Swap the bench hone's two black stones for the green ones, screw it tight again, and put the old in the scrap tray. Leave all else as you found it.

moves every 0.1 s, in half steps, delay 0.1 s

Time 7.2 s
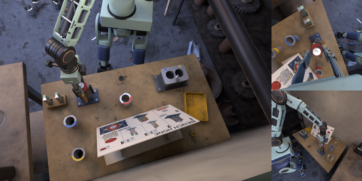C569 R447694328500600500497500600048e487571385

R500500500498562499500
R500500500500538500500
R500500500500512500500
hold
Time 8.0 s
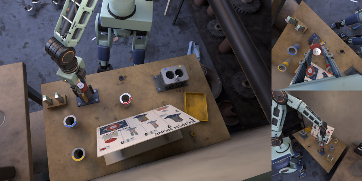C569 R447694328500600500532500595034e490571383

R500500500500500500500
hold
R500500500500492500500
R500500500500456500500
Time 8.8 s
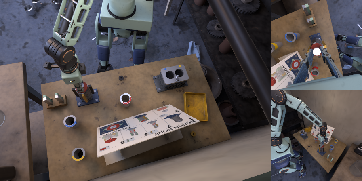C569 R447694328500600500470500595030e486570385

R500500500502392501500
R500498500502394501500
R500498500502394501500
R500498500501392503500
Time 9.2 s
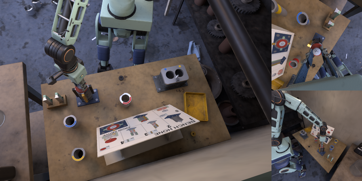C569 R447694328500600500411500545030e481569388

R500498500499392502500
R498498499499392502500
R498498499501392503500
R498498499501392503500
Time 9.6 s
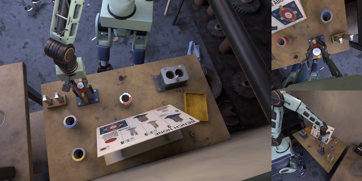C569 R447694328501600500406501466030e476569390

R498498499499394502500
R498498499499392502500
R498498499499392502500
R498498499499392502500
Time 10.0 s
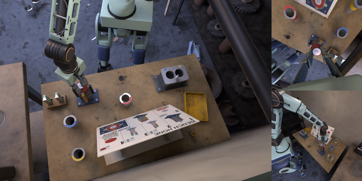C569 R448694328500600501459501409030e471569392

R498498499499394502500
R498498499499394502500
R498498499497394501500
R498498499497392501500
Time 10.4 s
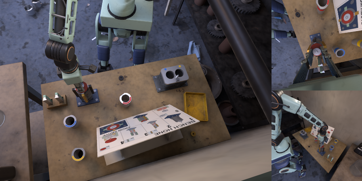C569 R448694328500600501537501407030e466569394

R498498499499400502500
R498498499499438502500
R498498499498476499500
hold
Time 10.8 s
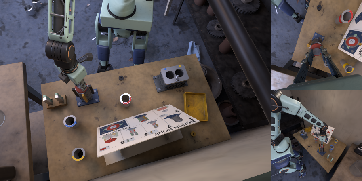C569 R448694328500600501582500443030e462570395

hold
R498498499500504500510
R498498499500514500500
R500500500498548499500
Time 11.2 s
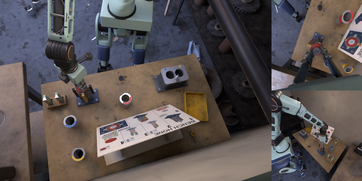C569 R447694328500600501582501442036e462570395

R502500501498584499500
R502500501500602500500
R500500500501606498500
R500500500499604497500
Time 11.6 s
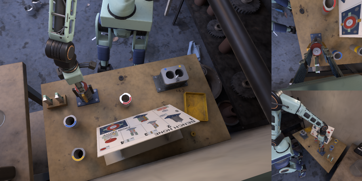C569 R447694328500600500533500405040e466569394

R500500500498602499500
R502500501500602500500
R500500500500604500500e529500488
R500502500500602500500
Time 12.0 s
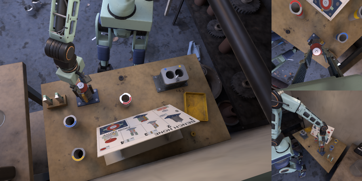C569 R447694328500600500457500410040e470569393

R500500500501602498500
R500500500501604498500
R500502500500604500500
R502502501500602500500
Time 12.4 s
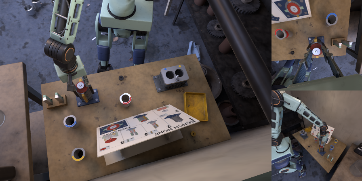C569 R447694328500600500406500465040e475569390

R500500500498604499500
R500500500498602499500
R500500500501602498500
R500500500501604498500
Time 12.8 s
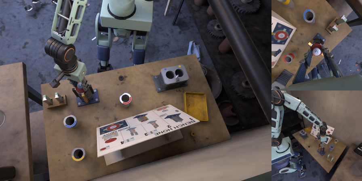C569 R447694328500600500409500542040e480569389

R500500500500604500500
R502500501500604500500
R502500501500604500500
R500500500500604500500
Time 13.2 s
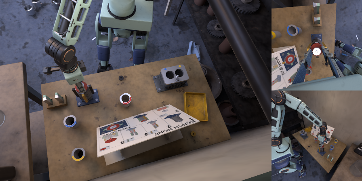C569 R447694328500600500464500593040e485570386

R500500500498604499500
R500500500498604499500
R500502500500604500500
R500502500501604498500e534512482
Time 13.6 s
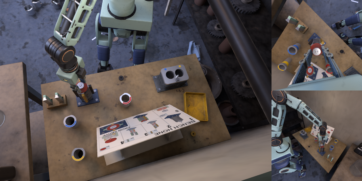C569 R447694328500600500541500591040e490571384

R500500500500604500500
R500500500500602500500
R500500500500602500500
R500502500500602500500
